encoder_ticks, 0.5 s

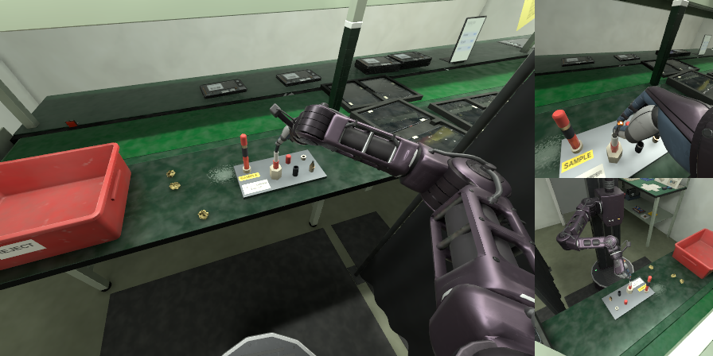R joints 75 45 -72 105 40 -71 108, 604 -130 914, 34 47 -81, 82 -57 1, 0, tips 12 29 104, 13 47 106, 5 37 54, -8 35 48, -18 35 44. Torso joints 549. Camera 123 -21 1275, 68 -10 -72, -15 -99 -1
2900,2561,1230,3242,2505,1237,3272,0,12,29,104,13,47,106,5,37,54,-8,35,48,-18,35,44,549

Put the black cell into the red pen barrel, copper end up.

2890,2558,1226,3249,2476,1235,3287,0,13,38,102,15,38,103,5,37,55,-8,36,48,-18,35,44,549
